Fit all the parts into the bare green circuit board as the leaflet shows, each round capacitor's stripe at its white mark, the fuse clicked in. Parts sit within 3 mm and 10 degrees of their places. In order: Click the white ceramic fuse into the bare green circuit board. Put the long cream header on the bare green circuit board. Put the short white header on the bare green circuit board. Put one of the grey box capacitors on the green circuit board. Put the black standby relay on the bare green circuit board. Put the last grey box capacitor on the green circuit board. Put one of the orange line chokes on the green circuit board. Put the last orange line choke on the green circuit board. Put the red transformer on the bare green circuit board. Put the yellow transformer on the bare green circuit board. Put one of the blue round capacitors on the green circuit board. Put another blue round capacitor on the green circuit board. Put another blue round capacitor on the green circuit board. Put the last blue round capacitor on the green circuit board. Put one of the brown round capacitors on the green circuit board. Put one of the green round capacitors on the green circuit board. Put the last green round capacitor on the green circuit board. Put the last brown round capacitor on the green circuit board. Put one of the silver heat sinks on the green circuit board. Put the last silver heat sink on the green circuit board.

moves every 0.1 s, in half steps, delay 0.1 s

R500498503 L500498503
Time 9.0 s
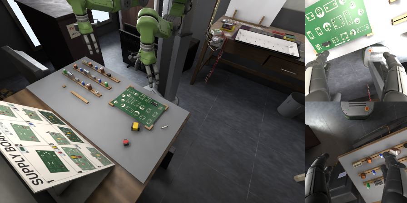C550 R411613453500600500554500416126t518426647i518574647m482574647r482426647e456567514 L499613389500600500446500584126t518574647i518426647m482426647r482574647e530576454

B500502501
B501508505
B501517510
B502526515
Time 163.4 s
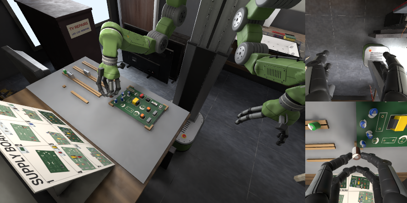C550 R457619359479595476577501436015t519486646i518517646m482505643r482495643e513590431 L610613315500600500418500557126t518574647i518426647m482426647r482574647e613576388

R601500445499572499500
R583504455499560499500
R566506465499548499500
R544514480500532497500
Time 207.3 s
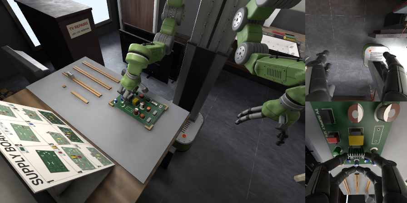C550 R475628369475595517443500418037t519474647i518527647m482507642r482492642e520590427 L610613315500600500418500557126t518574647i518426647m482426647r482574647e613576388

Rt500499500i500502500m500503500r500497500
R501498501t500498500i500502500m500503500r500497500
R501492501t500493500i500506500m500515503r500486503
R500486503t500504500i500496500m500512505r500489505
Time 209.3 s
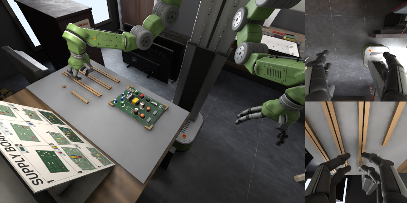C550 R407623400468592523443501418026t519479647i518521647m482521647r482479646e491583428 L610613315500600500418500557126t518574647i518426647m482426647r482574647e613576388

R413496541
R432496532500500506500
R456496520
R477498513
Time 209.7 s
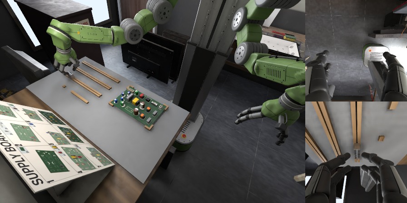C550 R389623408466591524443501418026t519479647i518521647m482521647r482479646e478576429 L609613316500600500418500557126t518574647i518426647m482426647r482574647e613576388

R491498505
R499498501
hold
hold
hold
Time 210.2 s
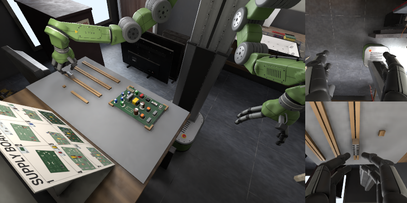C550 R386623409466591524443500418026t519479647i518521647m482521647r482479646e476575429 L609613316500600500418500557126t518574647i518426647m482426647r482574647e613576388

hold
hold
R504496499
hold
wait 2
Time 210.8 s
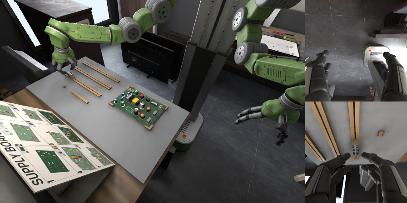C550 R386623409465591524443500418026t519479647i518521647m482521647r482479646e477575429 L609613316500600500418500557126t518574647i518426647m482426647r482574647e613576388

R503508503
R504516502
R503520500
R503520500t500503500i500497500m500497500r500502500
R501516501t500505500i500495500m500495500r500504500
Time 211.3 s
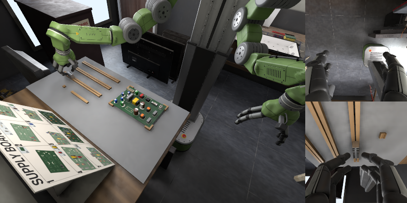C550 R387626409466591524443500418026t519479647i518521647m482521647r482479646e477576429 L609613316500600500418500557126t518574647i518426647m482426647r482574647e613576388

R501508501t500505500m500495500r500504500
Rt500505500i500495500m500495500r500504500
Rt500505500i500495500m500495500r500504500
Rt500505500i500495500m500495500r500504500
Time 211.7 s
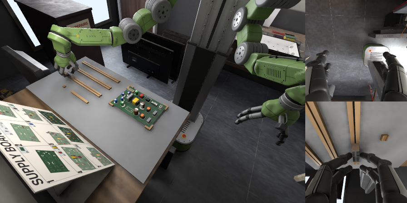C550 R386628409466591524443500418016t519485647i518516647m482516647r482483646e477576429 L609613315500600500418500557126t518574647i518426647m482426647r482574647e613576388

Rt500500499i500500499m500495500r500504500
Rt500499499i500500499m500495500r500504500
Rm500495500r500504500
Rm500495500r500504500
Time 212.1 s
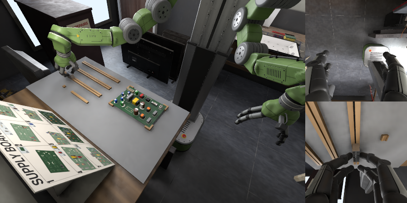C550 R387628409465591524443500418015t519485647i518516647m482510647r482487646e477576429 L610613316500600500418500557126t518574647i518426647m482426647r482574647e613576388

Rm500495500r500504500
Rr500505500
Rr500505500
Rt500501500i500499500m500497499r500502500
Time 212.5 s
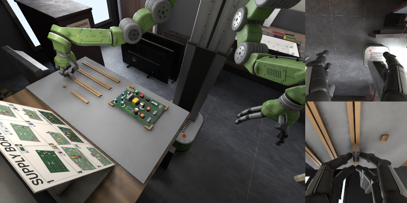C550 R387628409465591524443500418015t519485646i518516646m482505647r482491647e477576429 L609613315500600500418500557126t518574647i518426647m482426647r482574647e613576388

Rt500509497i500487495m500485493r500513494
Rt500517492i500475488m500474484r500524486
Rt500522489i500469483m500468478r500531480
R506490500
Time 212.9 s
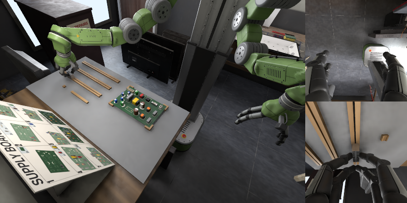C550 R387628409465591524443500418010t519487646i518513646m482503646r482493646e477576429 L609613316500600500418500557126t518574647i518426647m482426647r482574647e613576388

R510480496
R520464490
R532452482
R554454468
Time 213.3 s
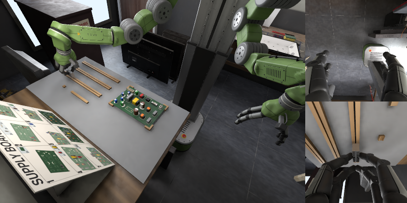C550 R389623407465591523443499418010t519487646i518513645m482503646r482493646e478576429 L609613316500600500418500557126t518574647i518426647m482426647r482574647e613576388

R573464456
R591480445
R603492438
R610498431
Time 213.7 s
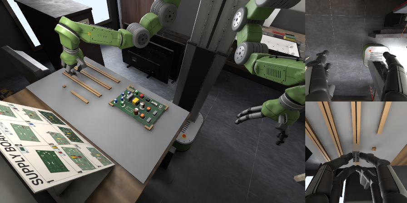C550 R405617397465591523443499418010t519487646i518513645m482503646r482493646e487580426 L610613316500600500418500557126t518574647i518426647m482426647r482574647e613576388

R614500430
R614500430
R614500430
R614500430
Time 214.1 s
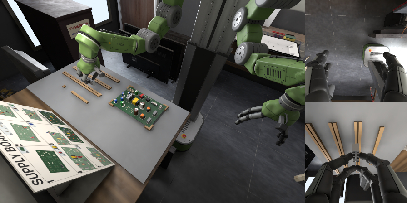C550 R429617382465591523443499418010t519487646i518513645m482503646r482493646e499584423 L610613315500600500418500557126t518574647i518426647m482426647r482574647e613576388

R614500430501500499500
R614500430
R613500431
R607500436
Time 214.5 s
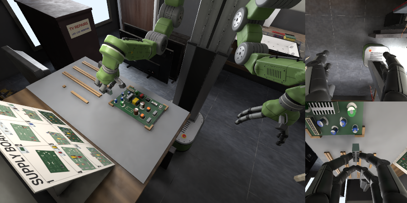C550 R453617368464590524443500418010t519487646i518513645m482503646r482493646e509584418 L610613315500600500418500557126t518574647i518426647m482426647r482574647e613576388

R598500442
R581506452
R561514464
R539524478
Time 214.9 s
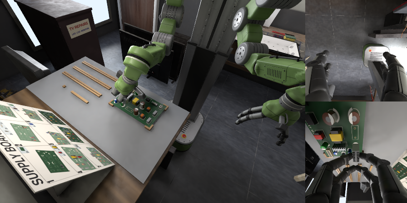C550 R472618356465590524443500418010t519487646i518513645m482503646r482493646e517582412 L610613315500600500418500557126t518574647i518426647m482426647r482574647e613576388

R523530487
R512526495
R504520502
R500510503
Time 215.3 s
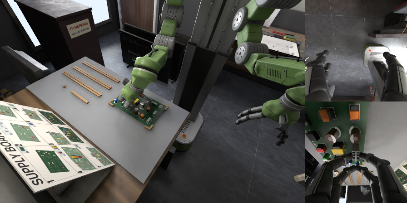C550 R477624353465590525443500418010t519487646i518513645m482503646r482493646e519584410 L610613315500600500418500557126t518574647i518426647m482426647r482574647e613576388

R500504503
hold
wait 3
R498500504
R497500505
